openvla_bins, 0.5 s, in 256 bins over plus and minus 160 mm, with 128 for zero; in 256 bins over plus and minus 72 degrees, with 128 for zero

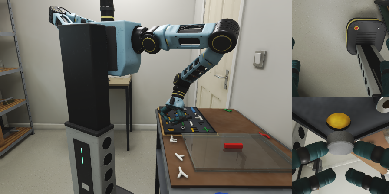R 112 131 868, -30 95 -12, 80 18 -57, 24, tips 19 -20 109, 19 21 109, -19 14 106, -19 -14 106. L -275 -255 1323, -1 96 28, 86 15 -49, 112, tips 19 66 131, 19 -66 131, -19 -66 131, -19 66 131. Base. Camera 430, 1 -96 -29

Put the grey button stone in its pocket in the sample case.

128 130 129 128 128 128 23 128 128 128 128 128 128 128 128 128 128 128 128 128 128 128 128 128 128 255 128 128 128 128 128 128 128 128 128 128 128 128 128 128 128
